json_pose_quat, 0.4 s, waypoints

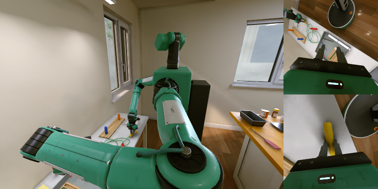R 425 -174 821, 1 0 -100, -94 34 -1, 21. L 351 516 1201, -5 -53 -85, -31 82 -49, 40. Base. Camera 20 804 1606, 28 -91 -31, -96 -29 -1
{"right": {"position": [0.425, -0.174, 0.821], "rotation": [0.004, -0.576, 0.818, -0.003], "gripper": 0.021}, "left": {"position": [0.351, 0.516, 1.201], "rotation": [0.069, 0.145, -0.950, 0.266], "gripper": 0.040}, "base": [0.000, 0.000, 0.000]}

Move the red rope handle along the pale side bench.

{"right": {"position": [0.425, -0.173, 0.820], "rotation": [0.004, -0.576, 0.817, -0.003], "gripper": 0.040}, "left": {"position": [0.352, 0.516, 1.201], "rotation": [0.069, 0.146, -0.950, 0.266]}}
